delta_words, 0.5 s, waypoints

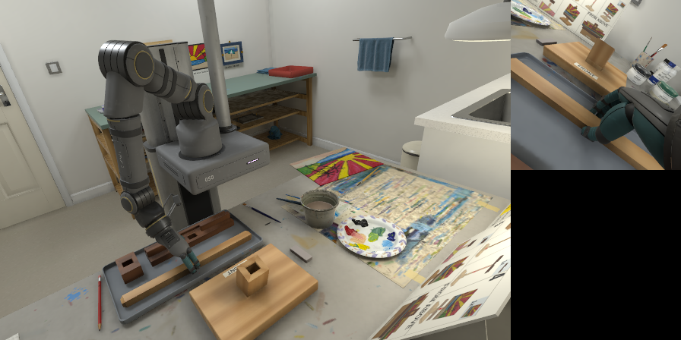R -213 532 552, 21 97 16, 59 0 -81, 20, tips 13 21 104, 18 54 105, 3 54 106. Base. Camera 551, -4 45 89, 100 10 0

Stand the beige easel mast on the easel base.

R right 2 up 18 near 1 tipnear 1 ccw 1 close 15t501507498i500496499m500496499
